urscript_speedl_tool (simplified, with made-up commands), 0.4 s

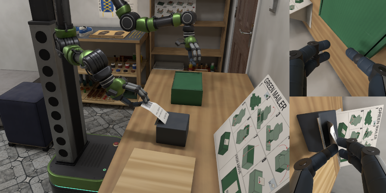R -8 440 853, 91 34 -25, 33 -94 -9, 0, tips 0 -7 145, 12 6 147, -12 7 146. L 260 422 1270, 17 65 -74, -13 76 64, 27, tips 0 23 146, 12 -21 147, -12 -21 146. Base. Camera 1378, -1 44 90, 100 1 0

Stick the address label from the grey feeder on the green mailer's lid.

right: speedl(in_tool([0.001, 0.071, -0.057, 0.00, 0.00, 0.00]), a=5)
right: rq_move(255)
right: set_thumb([0.000, 0.000, 0.000])
right: set_index([0.000, 0.000, 0.000])
right: set_middle([0.000, 0.000, 0.000])
left: speedl(in_tool([0.000, 0.000, 0.000, 0.00, 0.00, 0.00]), a=5)
left: rq_move(200)
left: set_thumb([0.000, 0.000, 0.000])
left: set_index([0.000, 0.000, 0.000])
left: set_middle([0.000, 0.000, 0.000])
set_base([0.000, 0.000, 0.000])
